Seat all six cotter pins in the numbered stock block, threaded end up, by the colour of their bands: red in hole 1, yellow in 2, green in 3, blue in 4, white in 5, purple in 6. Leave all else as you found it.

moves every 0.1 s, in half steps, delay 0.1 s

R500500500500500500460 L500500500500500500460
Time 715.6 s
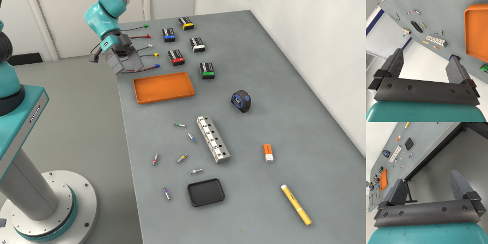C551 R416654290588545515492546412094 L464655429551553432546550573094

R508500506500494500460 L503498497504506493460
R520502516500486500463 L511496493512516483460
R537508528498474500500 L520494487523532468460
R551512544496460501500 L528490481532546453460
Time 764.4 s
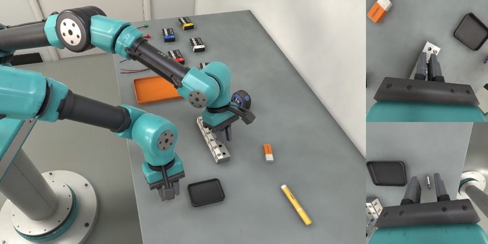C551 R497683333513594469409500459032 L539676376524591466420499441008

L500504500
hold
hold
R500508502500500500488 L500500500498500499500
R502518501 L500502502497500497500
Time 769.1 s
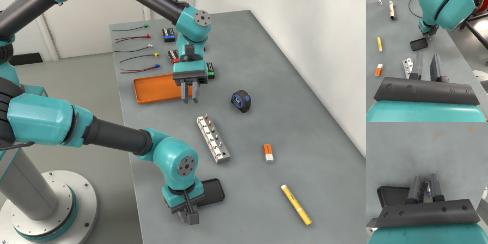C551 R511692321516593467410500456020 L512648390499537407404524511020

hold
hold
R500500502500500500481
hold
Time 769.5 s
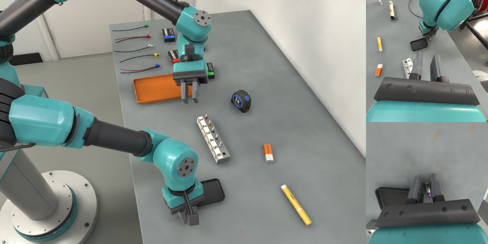C551 R511693321516593467410500456020 L512648390499537407404524511020

hold
hold
R500496500
R500478500 L500498502
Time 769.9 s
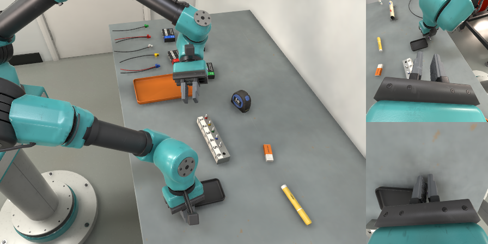C551 R511693322516593467410500456008 L512648390499537407404524511020

R501458504502500500500 L499496504
R501442531516506496500 L499492506
R502436563531512491500 L499492506
R503440585539516491500 L500498502
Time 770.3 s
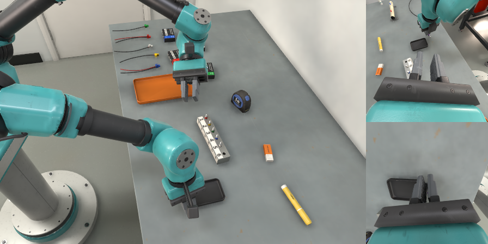C551 R511683326517595474409506459008 L512647391499537407404524511020

R504450596545518492500 L501506496
R505458601550520493500 L501508494
R503462600550520495500 L501504496
R503466602551518498500 L501504498
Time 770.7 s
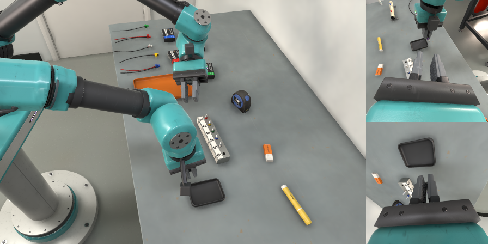C551 R512673347523597504405523478008 L512648390499537407404524511020

R504464604551518500500 L500502498
R503468600550518503500
R503472592548516503500
R502480571538512504500
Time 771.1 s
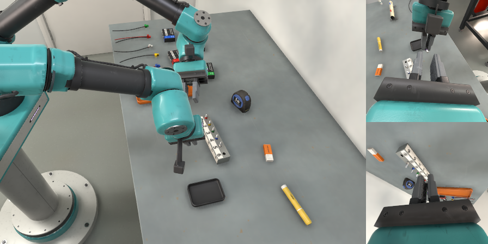C551 R513665369526590536404527501008 L512648390499537407404524511020

R501486549526508504500
R502494524513504503500
hold
hold
